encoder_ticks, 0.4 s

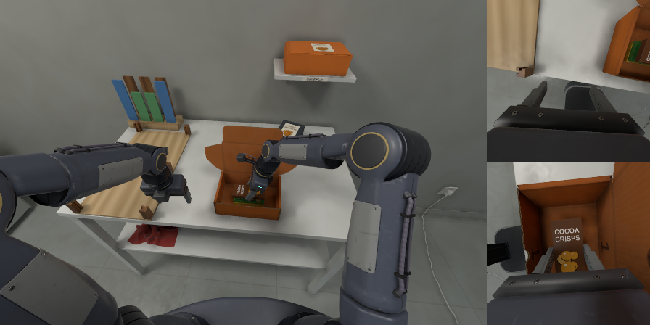R joints -12 46 4 89 -5 43 -66, 519 -22 67, 4 34 -94, 99 -11 0, 56. L joints -30 15 -30 114 -18 44 12, 429 226 142, 18 0 -98, -1 -100 0, 84. Torso joints 492. Base. Head 0 45. Camera 55 1 689, 70 0 -71, 0 -100 0
1911,2569,2090,3061,1992,2541,1294,56,1709,2223,1711,3341,1845,2550,2179,84,492,0,0,2048,2048,2561

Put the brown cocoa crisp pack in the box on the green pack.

1920,2592,2089,3063,1989,2516,1287,72,1709,2223,1711,3341,1845,2550,2179,84,492,0,0,2048,2049,2561
